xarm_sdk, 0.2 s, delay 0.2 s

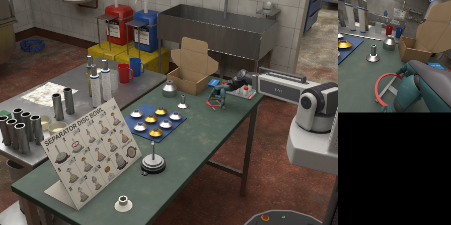R 584 -281 36, 23 34 -91, 84 -54 1, 55, tips 15 -3 122, 15 100 120, 7 33 80, -8 30 72, -17 30 64. Base. Camera 96 1568 1077, 33 -80 -51, -92 -39 1
arm.set_servo_cartesian([584.4, -280.7, 35.8, 179.6, -24.3, 57.7])
arm.set_gripper_position(499)
arm.move_thumb(14.9, -3.3, 122.2)
arm.move_index(15.5, 99.9, 119.7)
arm.move_middle(6.5, 32.9, 79.5)
arm.move_ring(-8.0, 29.7, 72.3)
arm.move_little(-16.6, 30.3, 63.7)
base.move(0.0, 0.0, 0.0)

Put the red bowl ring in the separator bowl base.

arm.set_servo_cartesian([615.1, -196.4, 69.0, 179.9, -24.2, 66.9])
arm.set_gripper_position(359)
arm.move_thumb(15.1, 8.9, 123.1)
arm.move_index(15.6, 87.3, 122.4)
arm.move_middle(6.6, 31.5, 73.0)
arm.move_ring(-7.9, 28.1, 66.0)
arm.move_little(-15.7, 30.5, 58.8)
